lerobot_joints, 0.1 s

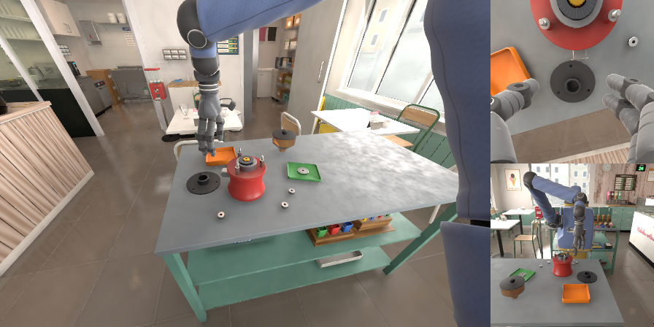R joints 137 14 -119 102 -64 40 16, 706 34 1049, 1 1 -100, -94 34 -1, 92, tips 0 -58 177, 15 56 178, -15 57 178. Torso joints 502. Camera 144 -13 1336, 82 -10 -57, -12 -99 0
{"j1.pos": 136.9, "j2.pos": 13.7, "j3.pos": -119.0, "j4.pos": 102.0, "j5.pos": -64.1, "j6.pos": 40.4, "j7.pos": 15.9, "grip.pos": 60, "thumb_x.pos": 0.0, "thumb_y.pos": -58.1, "thumb_z.pos": 176.5, "index_x.pos": 15.2, "index_y.pos": 56.4, "index_z.pos": 178.0, "middle_x.pos": -15.2, "middle_y.pos": 56.5, "middle_z.pos": 177.9, "t1.pos": 502.1}

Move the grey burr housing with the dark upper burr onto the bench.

{"j1.pos": 139.2, "j2.pos": 17.6, "j3.pos": -121.2, "j4.pos": 106.3, "j5.pos": -63.5, "j6.pos": 40.7, "j7.pos": 9.2, "grip.pos": 61, "thumb_x.pos": 0.0, "thumb_y.pos": -58.4, "thumb_z.pos": 176.5, "index_x.pos": 15.2, "index_y.pos": 56.8, "index_z.pos": 178.0, "middle_x.pos": -15.2, "middle_y.pos": 57.0, "middle_z.pos": 177.8, "t1.pos": 501.7}
